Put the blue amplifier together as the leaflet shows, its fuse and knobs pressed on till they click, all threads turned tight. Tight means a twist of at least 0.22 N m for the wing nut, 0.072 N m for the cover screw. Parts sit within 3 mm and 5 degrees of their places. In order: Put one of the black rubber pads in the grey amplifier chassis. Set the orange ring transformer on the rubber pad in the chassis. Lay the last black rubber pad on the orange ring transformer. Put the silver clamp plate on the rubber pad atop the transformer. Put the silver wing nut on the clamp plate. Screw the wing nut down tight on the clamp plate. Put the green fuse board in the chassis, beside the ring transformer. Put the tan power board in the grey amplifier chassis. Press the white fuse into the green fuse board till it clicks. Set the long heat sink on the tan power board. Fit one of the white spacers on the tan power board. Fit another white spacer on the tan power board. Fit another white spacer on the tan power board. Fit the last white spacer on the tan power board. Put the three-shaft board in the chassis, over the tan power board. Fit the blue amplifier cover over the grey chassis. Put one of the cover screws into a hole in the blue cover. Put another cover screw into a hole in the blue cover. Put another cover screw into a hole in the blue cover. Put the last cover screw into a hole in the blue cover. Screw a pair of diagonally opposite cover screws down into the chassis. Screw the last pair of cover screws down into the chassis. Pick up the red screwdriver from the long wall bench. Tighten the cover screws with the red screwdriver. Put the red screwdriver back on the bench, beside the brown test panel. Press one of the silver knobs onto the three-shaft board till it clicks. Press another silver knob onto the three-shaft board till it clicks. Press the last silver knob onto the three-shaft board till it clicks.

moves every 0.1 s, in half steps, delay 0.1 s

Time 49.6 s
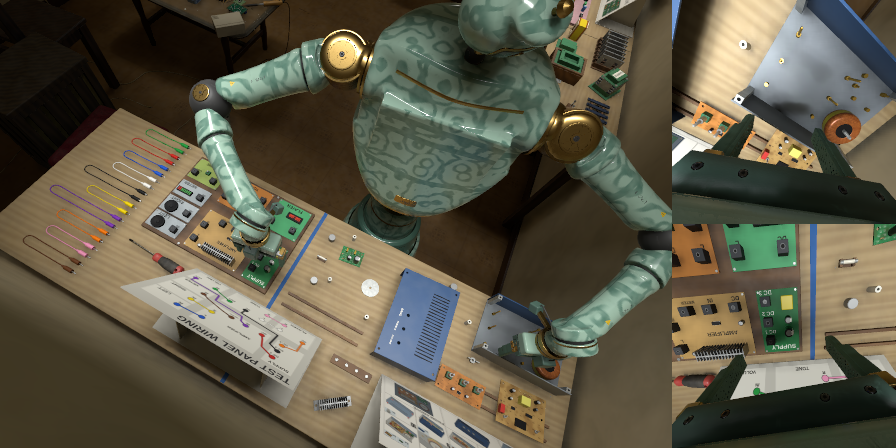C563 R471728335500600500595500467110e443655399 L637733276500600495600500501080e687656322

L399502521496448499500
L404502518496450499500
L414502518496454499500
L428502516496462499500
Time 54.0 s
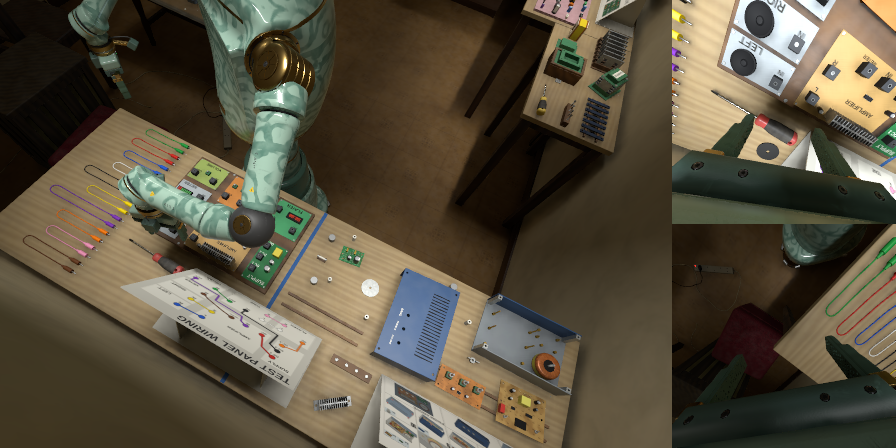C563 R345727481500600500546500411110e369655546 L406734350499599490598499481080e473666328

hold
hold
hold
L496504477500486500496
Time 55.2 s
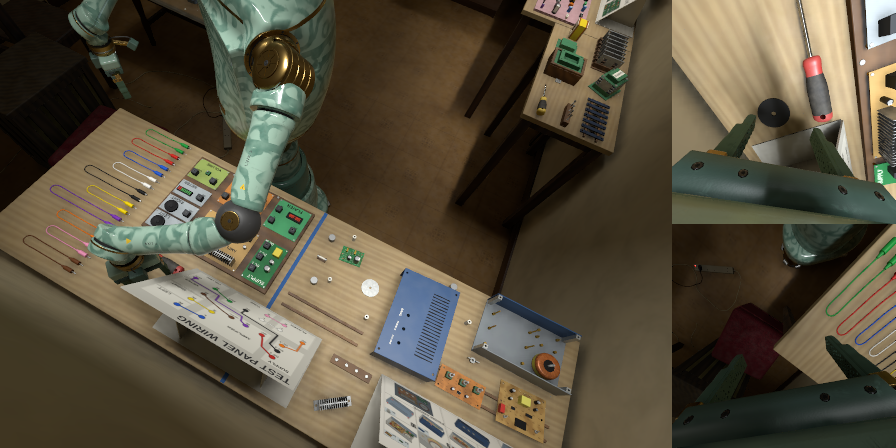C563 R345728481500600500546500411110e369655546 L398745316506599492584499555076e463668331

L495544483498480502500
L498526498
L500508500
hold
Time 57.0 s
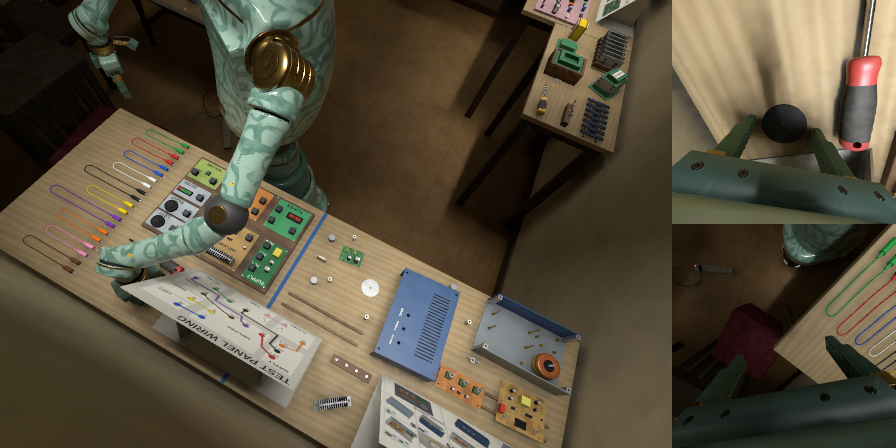C563 R345728481500600500546500411110e369655546 L398757314507599492578500562056e457673337

L500502500500500500497
hold
L500502500500500500490
L500502500500500500490
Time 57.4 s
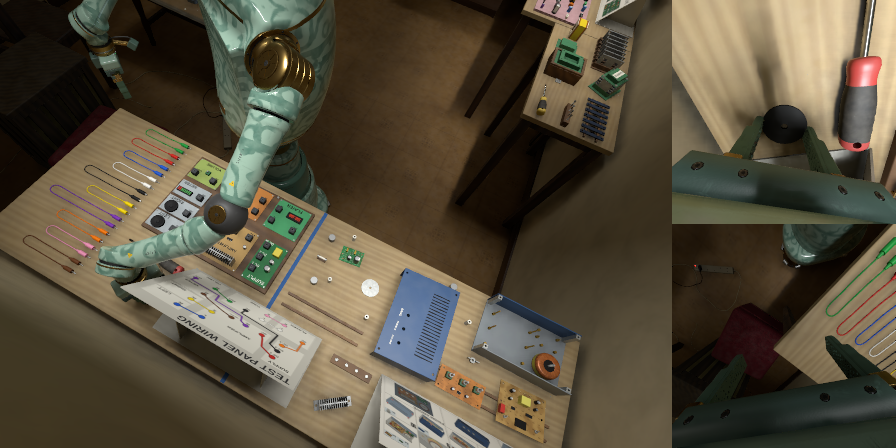C563 R345728481500600500546500411110e369655546 L397757314507599492578500562055e457673337

hold
hold
hold
hold
L500500500
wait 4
L502500500500500500518
hold
hold
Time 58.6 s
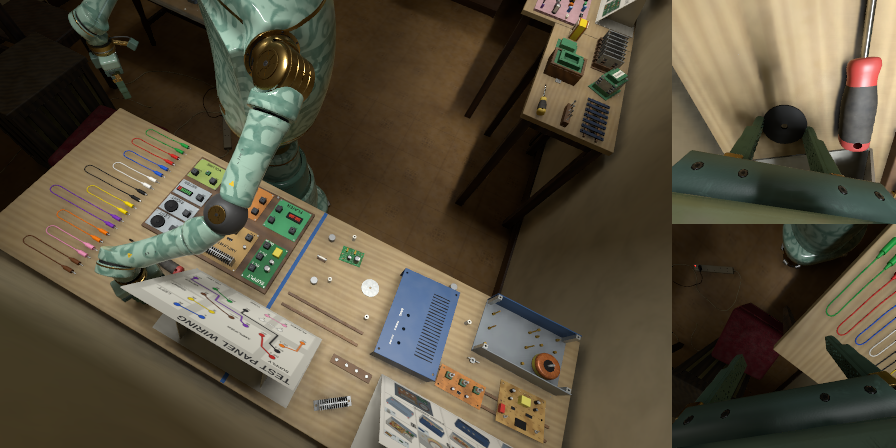C563 R345728481500600500546500411110e369655546 L397757314507599492578500562072e457673337

hold
hold
L500502498502500502500
L500504498
L500506498
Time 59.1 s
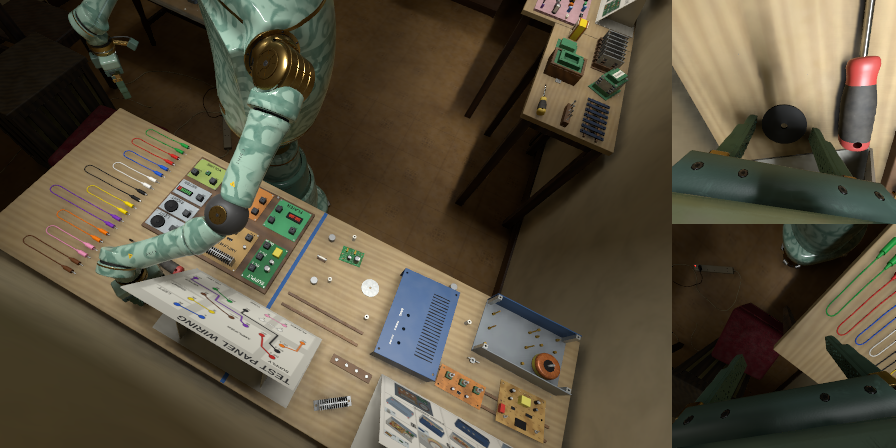C563 R345728481500600500546500411110e369655546 L397757314506600493578500562072e458673337

L500508498500500500500
hold
hold
L500504498500500500484
L500502498
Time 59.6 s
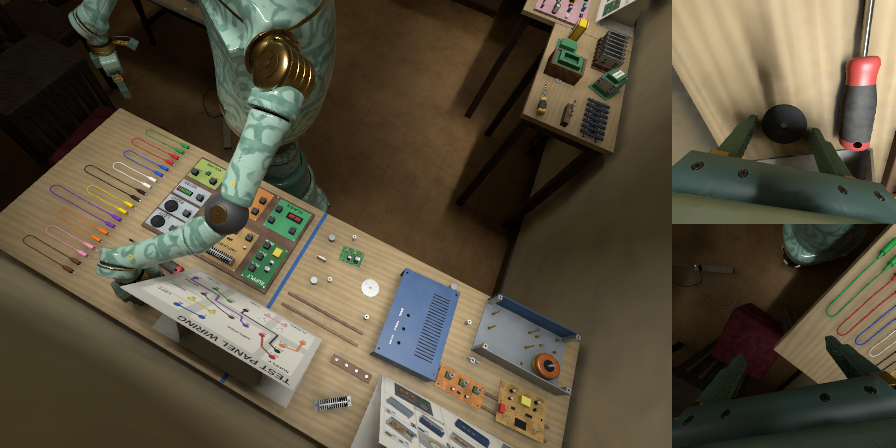C563 R345728481500600500546500411110e369655546 L397757314506600493578500562072e458673337

hold
hold
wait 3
L500500500
L500492500
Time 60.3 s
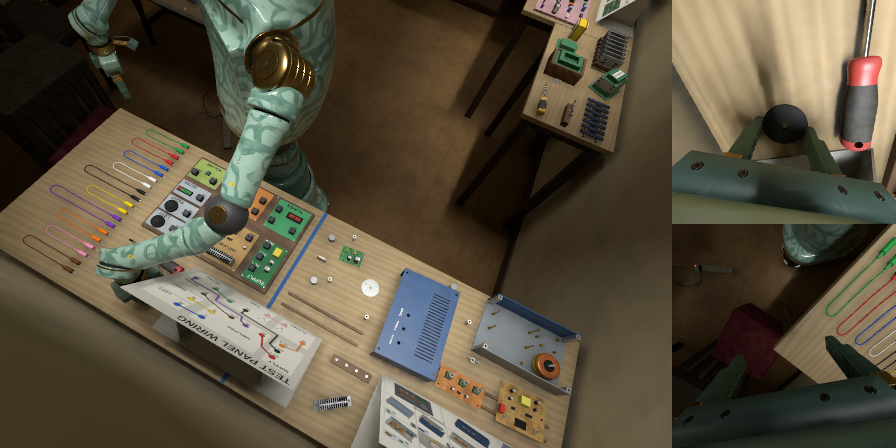C563 R345728481500600500546500411110e369655546 L397757313506600493578500562056e458673337

L502480500500502500500
L501460504500512500500
L504444515500524500500
L510438538500536500500
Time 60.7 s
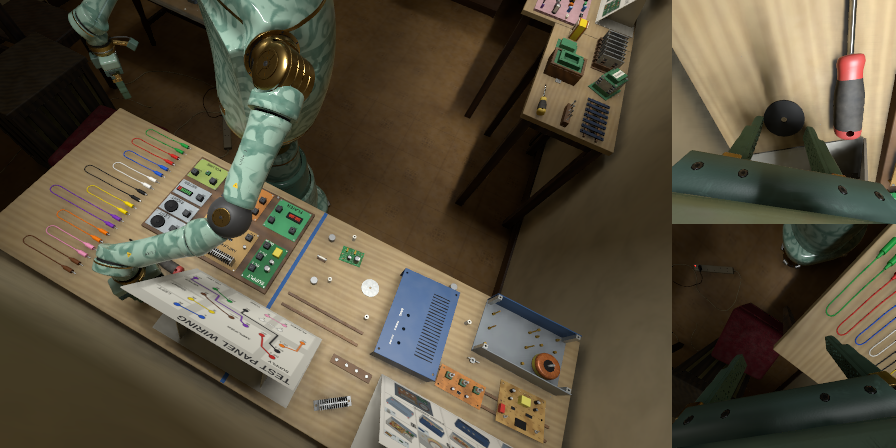C563 R345728481500600500546500411110e369655546 L398750315505600493584500555056e462670333

L518440562500548500500
L523450579500554500500
L526460588500554498500
L526468588502550498500
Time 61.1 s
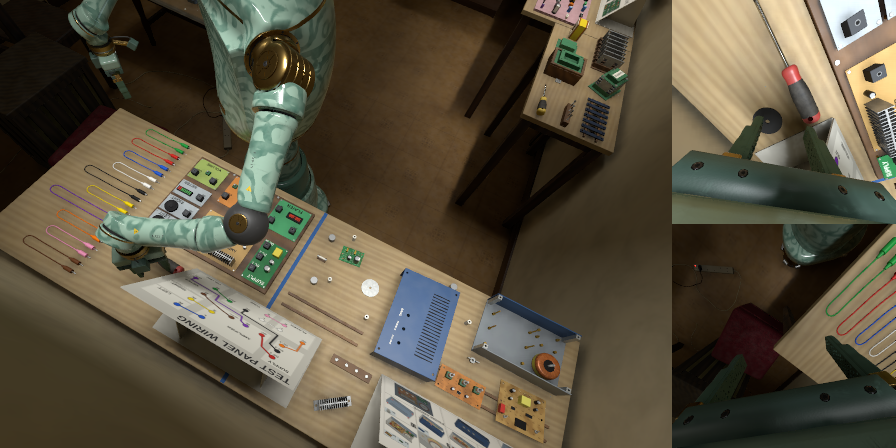C563 R345728481500600500546500411110e369655546 L402738330501600490598501521056e471667328

L523474579502544498500
L518480562502536498500
L513486545500526498500
L506492523500514498500
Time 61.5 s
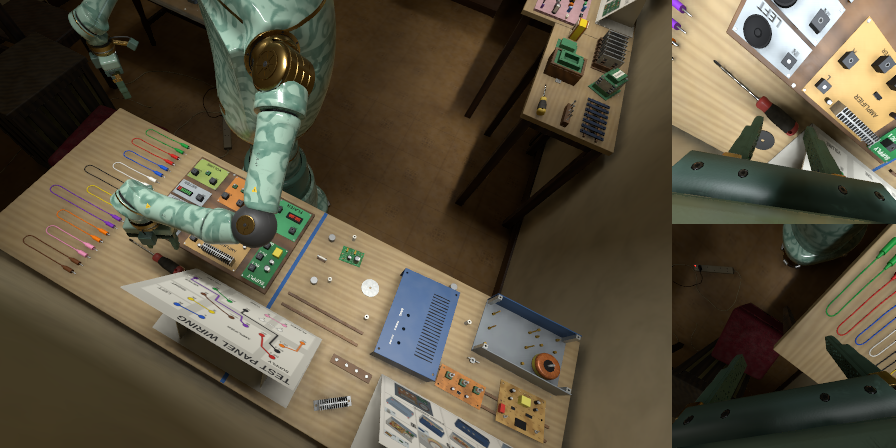C563 R345728481500600500546500411110e369655546 L406734343499600491600500494056e474666327

L503498509
hold
hold
L495504481502488500519
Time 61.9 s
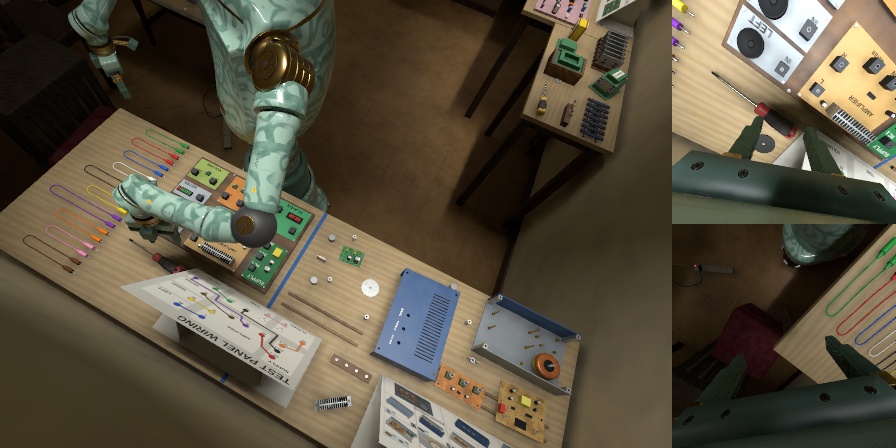C563 R345728481500600500546500411110e369655546 L406734344500600491600500492056e474666327

L489510458502472500500
L481518434502458500500
L477522419500450500500
L477526411500444500500
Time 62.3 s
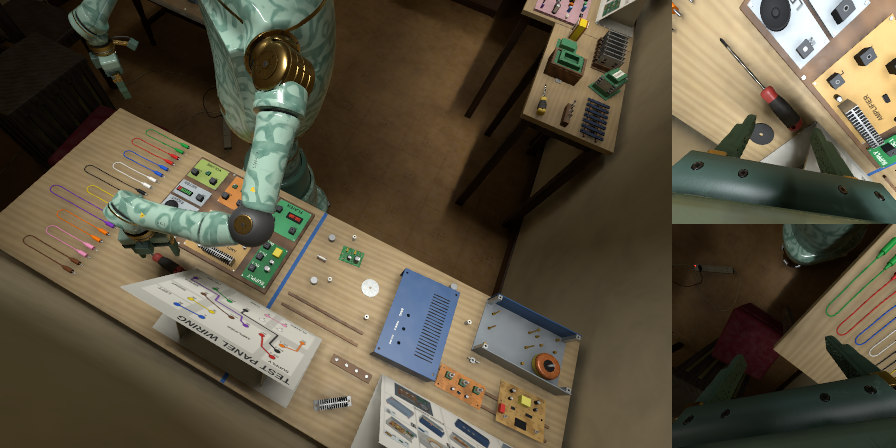C563 R345728481500600500546500411110e369655546 L402737331502600493598499520075e471667328

L476530413500442502500
L479538423500446502500
L484546440500454502500
L492546466500468502500
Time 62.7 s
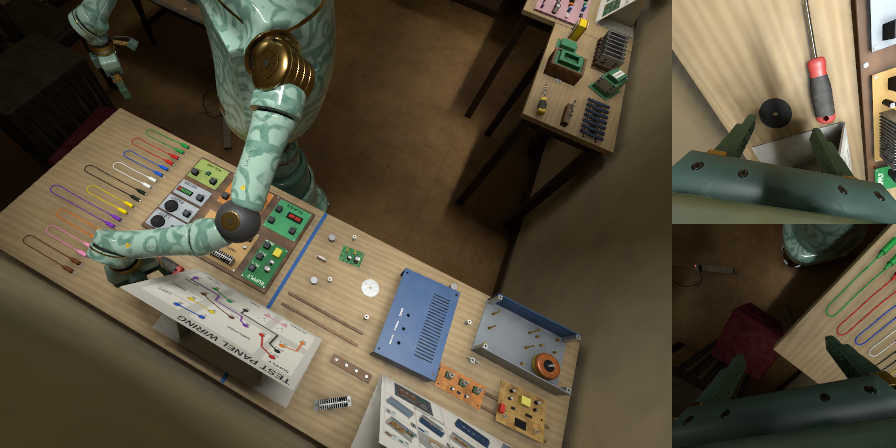C563 R345728481500600500546500411110e369655546 L398746315505600495583499556075e463669332

L498540486498484502500
L501524496
hold
L500500500500500500500
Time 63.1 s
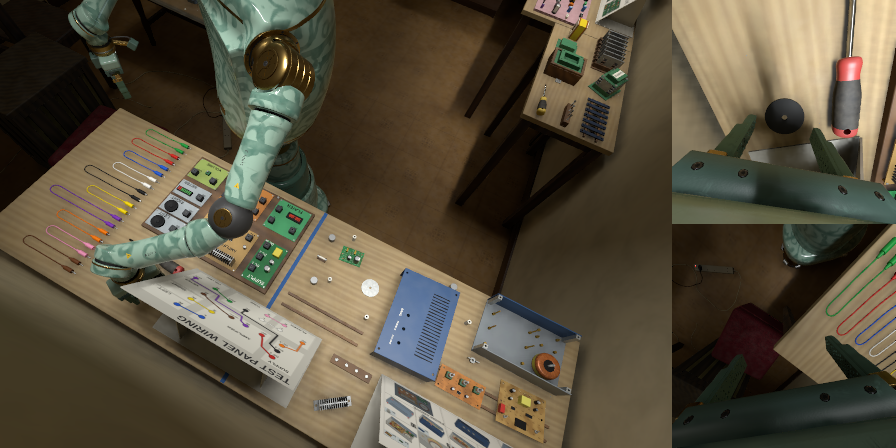C563 R345728481500600500546500411110e369655546 L397751314505600495579500562075e460671334

hold
hold
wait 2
L502516500
L502530500
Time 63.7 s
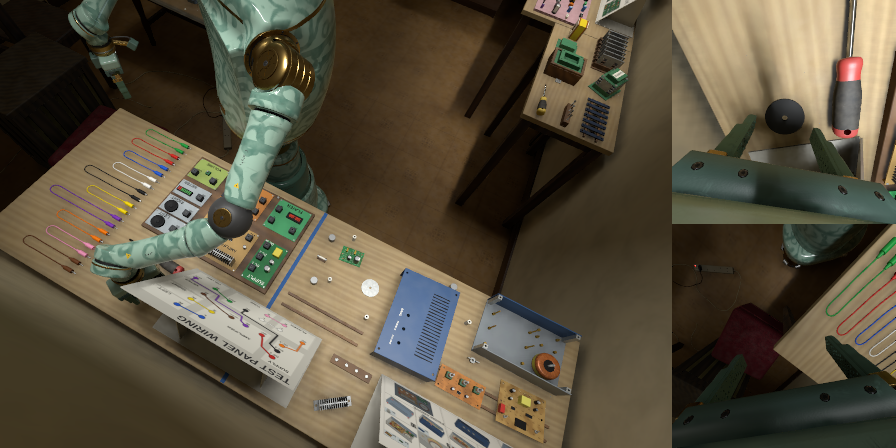C563 R345728481500600500546500411110e369655546 L397752313505600495579499562075e460672335

L500528502
L500518500
hold
L500502500
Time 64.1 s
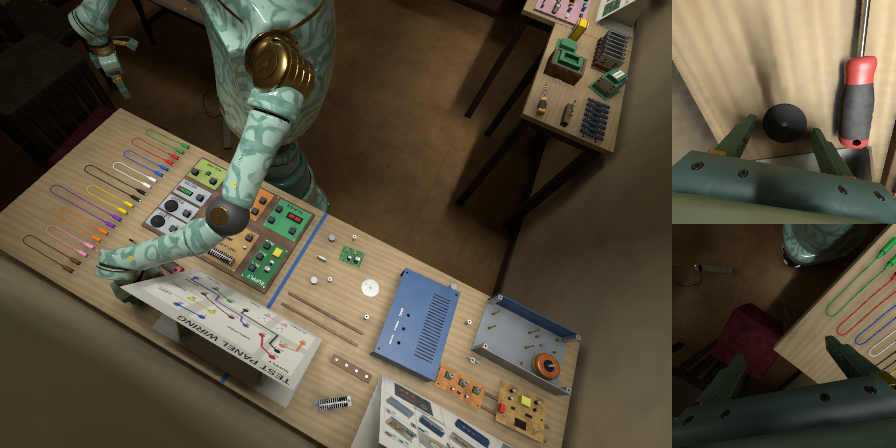C563 R345728481500600500546500411110e369655546 L397757314505600495579499562075e458673337

hold
hold
L500500500500500500497
hold
L502500500
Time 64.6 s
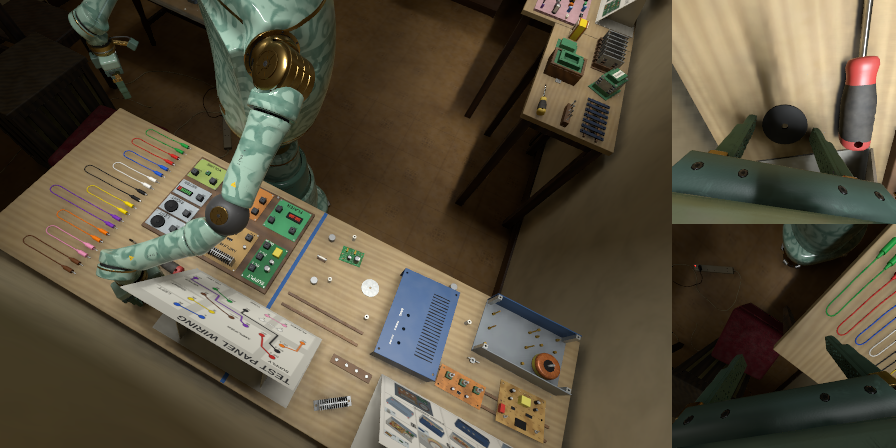C563 R345728481500600500546500411110e369655546 L397757313505600495579499562072e458674337

L502500500500500500497
hold
L502500500500500500497
hold
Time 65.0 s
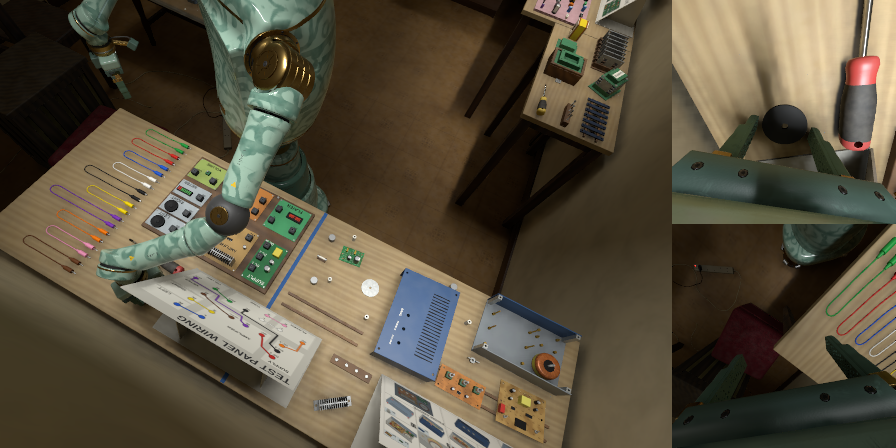C563 R345728481500600500546500411110e369655546 L397757313505600495579500562066e458674337

L500500500500500500497
hold
L500500500500500500497
hold
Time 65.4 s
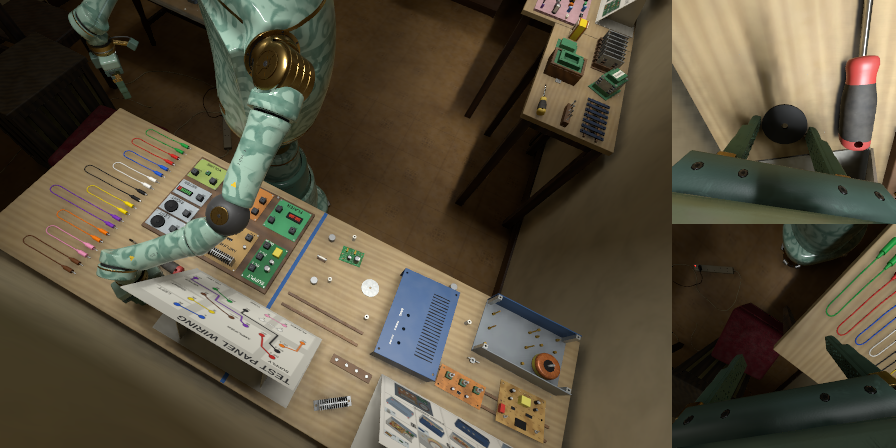C563 R345728481500600500546500411110e369655546 L397757313505600495579500562060e458674337

L502500500500500500497
hold
L502500500500500500497
hold
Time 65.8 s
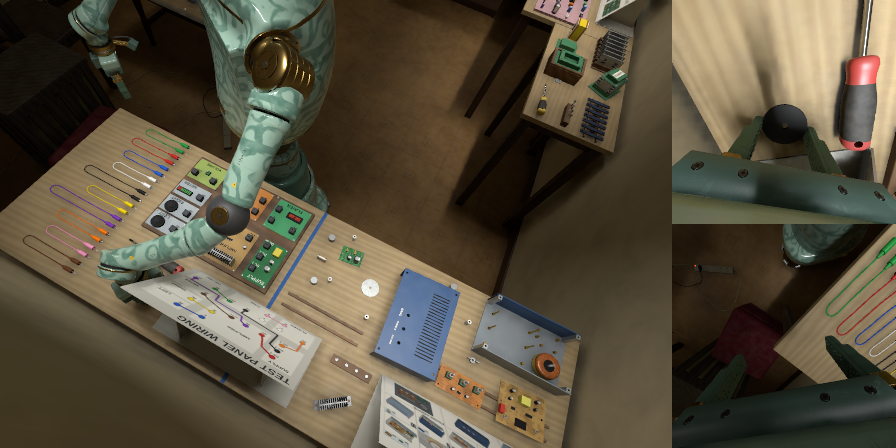C563 R345728481500600500546500411110e369655546 L397757313504600495579500562055e458674337

L500500500500500500497
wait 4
L500498500
L500496500
L500492500
L500490500
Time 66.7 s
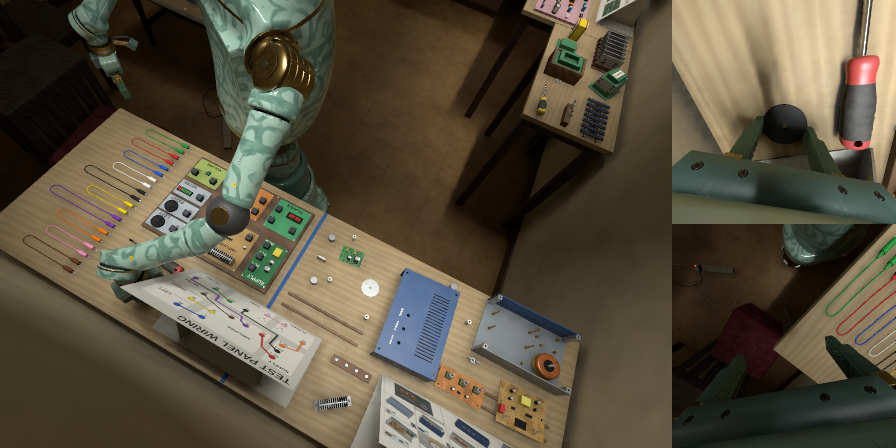C563 R345728481500600500546500411110e369655546 L397757313505600495579500562055e458673336

L500488502
L500486502
L502490500
hold
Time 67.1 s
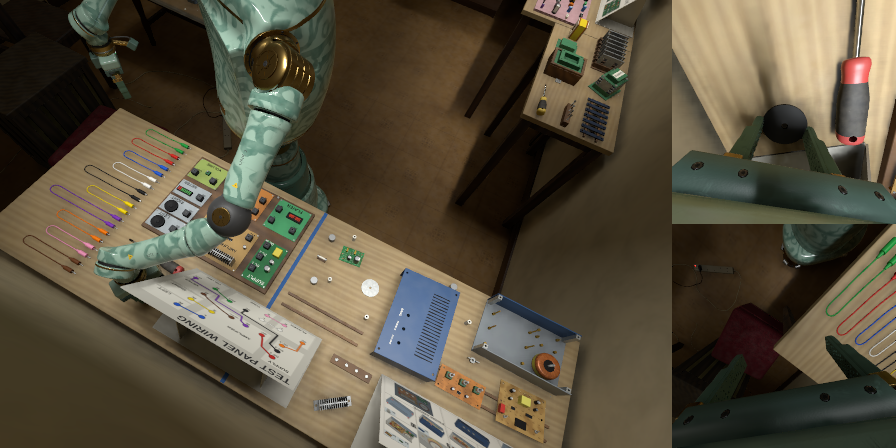C563 R345728481500600500546500411110e369655546 L397754314504600495579500562055e459673335

hold
hold
L501478504500510500500
L504454513500522500500
L510440536500536500500
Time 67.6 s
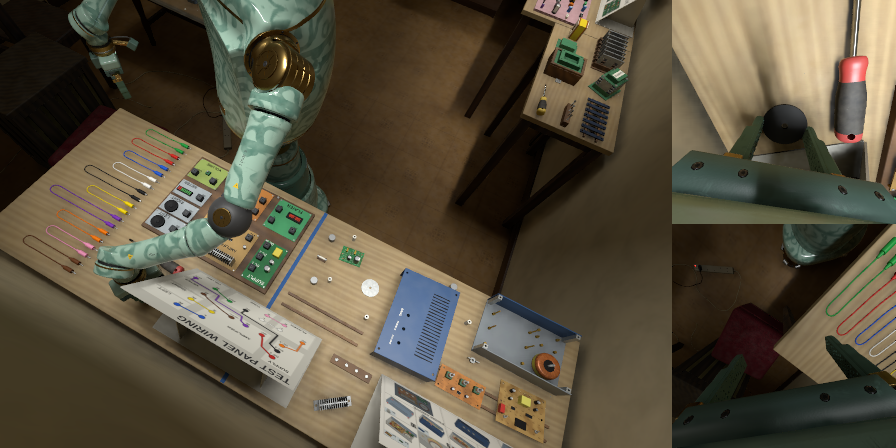C563 R345728481500600500546500411110e369655546 L397751314504600494582500558055e462671333

L516440560500546500500e544474471
L523450579500552500500
L525460590500554498500
L526468588500552498500
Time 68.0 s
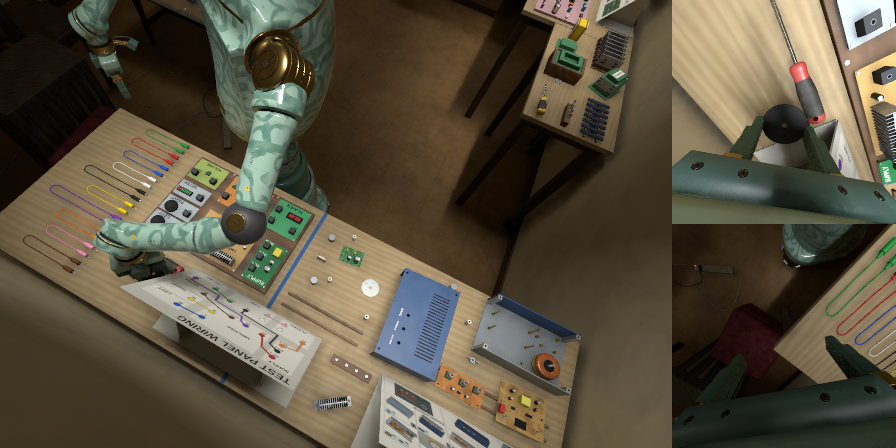C563 R345728481500600500546500411110e369655546 L401740328501600493596501527055e471667328

L521472579502546498500
L517480564502538498500
L515486545500528498500
L508492526
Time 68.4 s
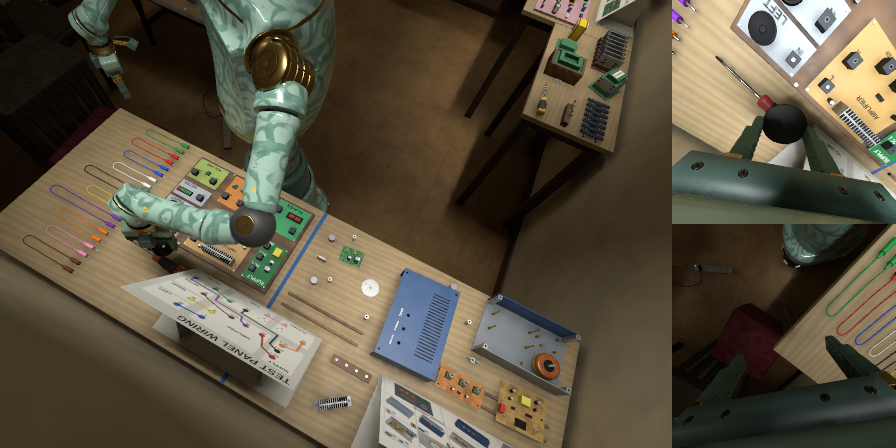C563 R345728481500600500546500411110e369655546 L405734343499600493600500496055e474666327

hold
L502500502502502500500
L502500500
hold
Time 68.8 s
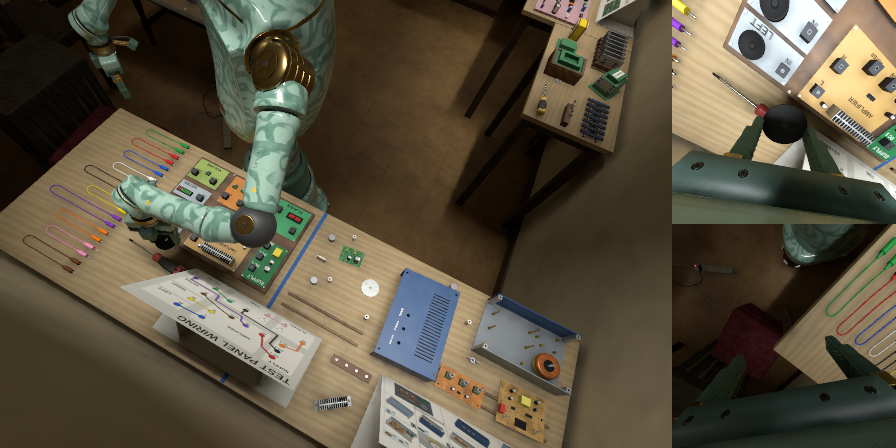C563 R345728481500600500546500411110e369655546 L406734344499600493600500492055e474666327

hold
hold
L498498502
hold
hold
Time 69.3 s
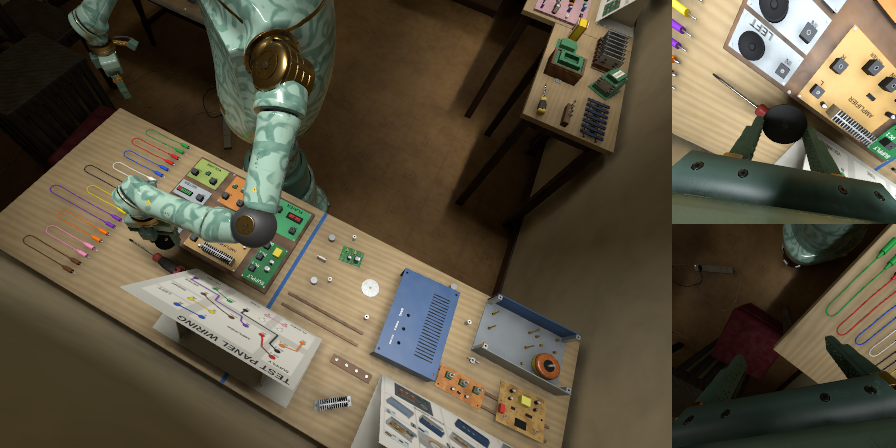C563 R345728481500600500546500411110e369655546 L405733345499600493600500492055e474666327

hold
B499502502
B497506506
L502500498 B493513512
B489520520
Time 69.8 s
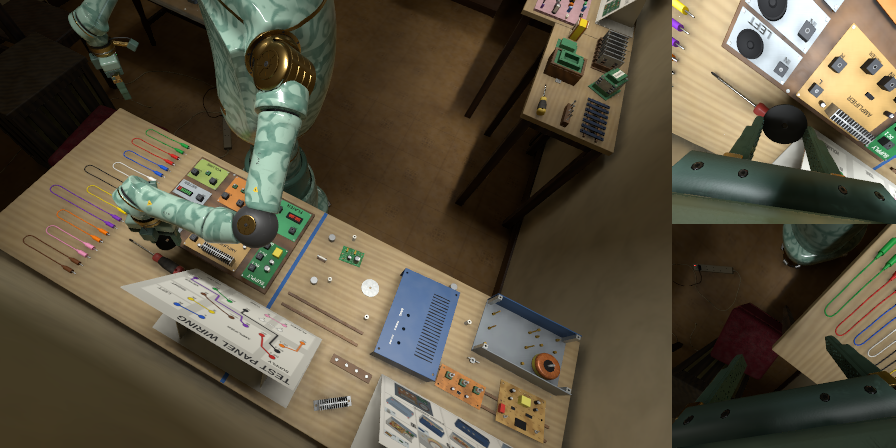C563 R346728478500600500547500412110e370655542 L408733343500600493600500493055e479666325

B486527526
B483532531
B481536535
B479540539
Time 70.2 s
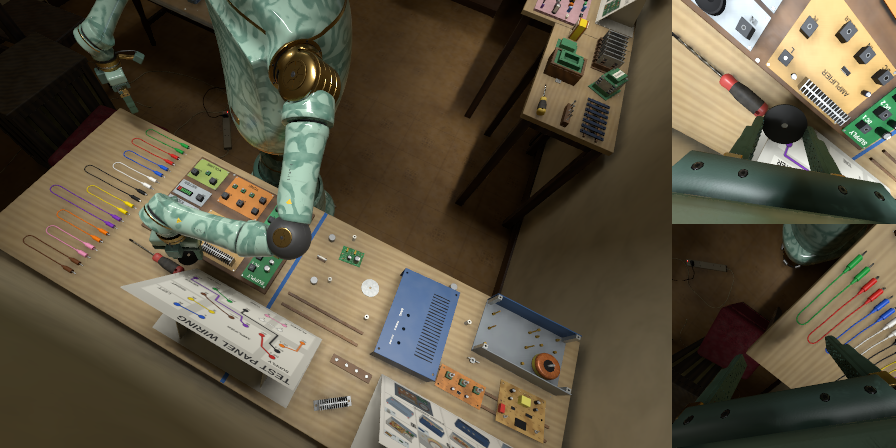C563 R356728460500600500554500416110e375655525 L429734330500600493600500501055e503666319

B477543542
B476543543
B476543542
B477542541
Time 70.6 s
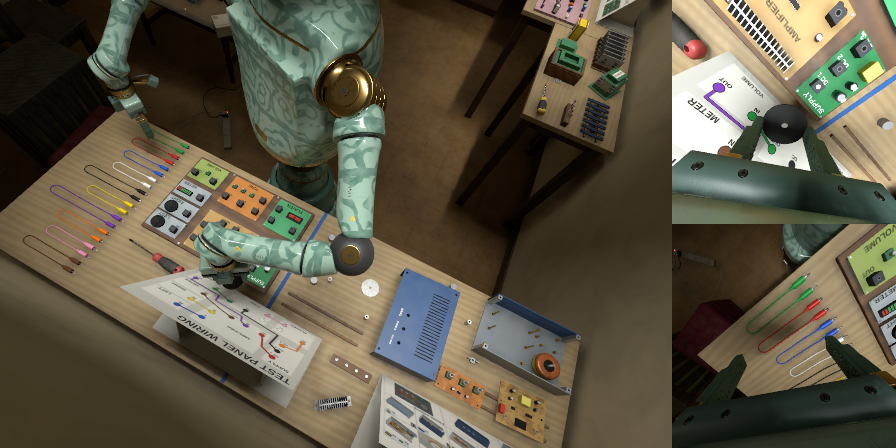C563 R374728435500600500564500423110e385655501 L463734315501600493599500514055e537666313

B479540539
B481536535
B483531530
B486525525
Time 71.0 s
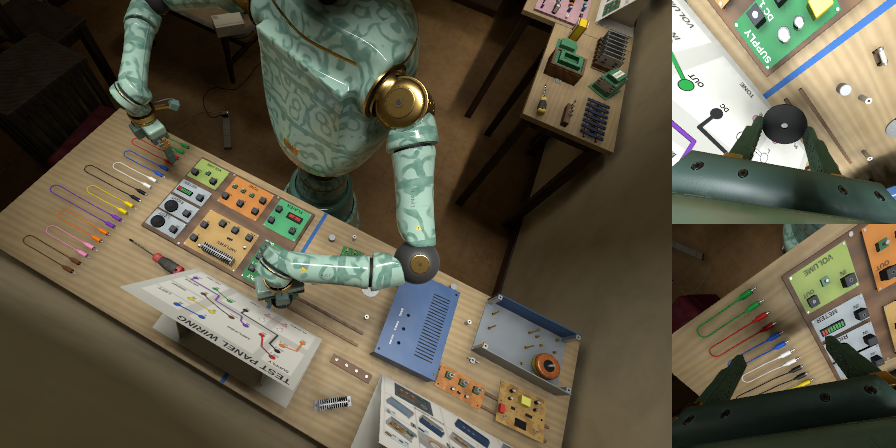C563 R393728414500600500572500431110e395655482 L494734305501600494597500524055e567666311

B490519518
B494512512
B498506506
B499506505
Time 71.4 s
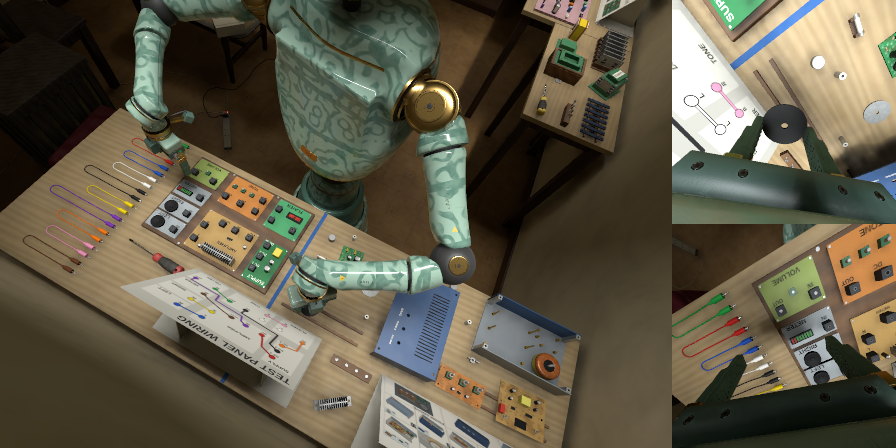C563 R401727406500600500576500435110e399655475 L508734302502600494596500529055e578666311

B499512510
B498521518
B497530526
B496538532
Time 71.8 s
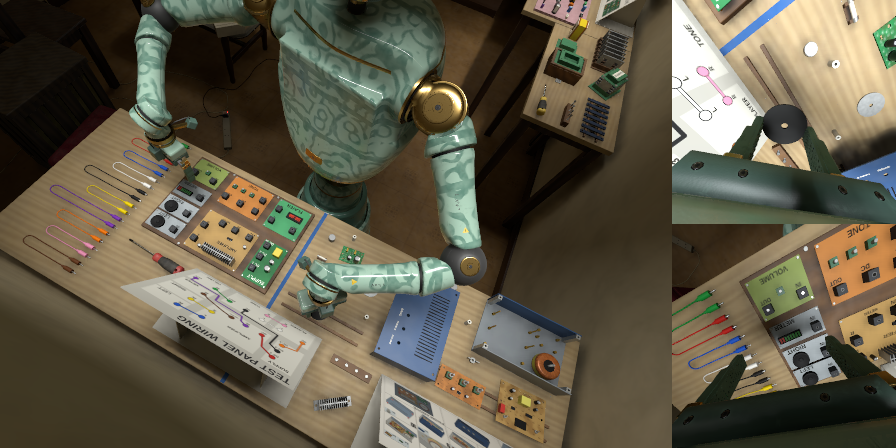C563 R407728398500600500578500438110e404655464 L518733298502600493594500533055e591666309

B495543538
B494548542
B493551544
B493553545
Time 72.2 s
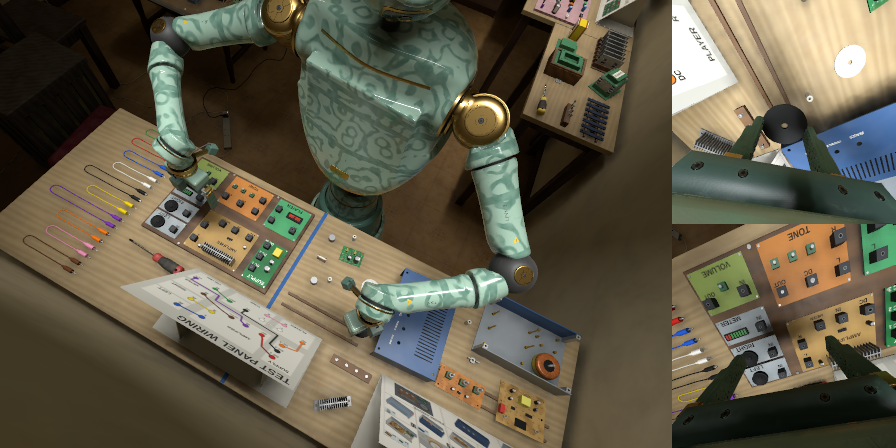C563 R428728373500600500585500447110e418655438 L549734287503600494590500544055e622666307

B493552546
B494550544
B495546540
B495541536
